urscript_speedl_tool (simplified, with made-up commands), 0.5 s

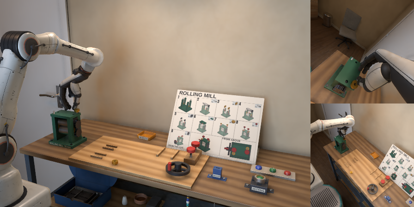R -426 426 1407, 0 100 0, -91 0 41, 21, tips 24 50 174, 34 93 178, 9 92 178, -14 57 93, -31 56 84. Base. Camera 609, 0 28 96, 100 0 0

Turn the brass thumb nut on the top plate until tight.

speedl(in_tool([0.051, -0.051, 0.000, 0.00, 0.00, -0.13]), a=5)
rq_move(193)
set_thumb([0.003, -0.008, 0.003])
set_index([0.000, 0.000, 0.000])
set_middle([0.000, 0.000, 0.000])
set_ring([0.000, 0.000, 0.000])
set_little([0.000, 0.000, 0.000])
set_base([0.000, 0.000, 0.000])
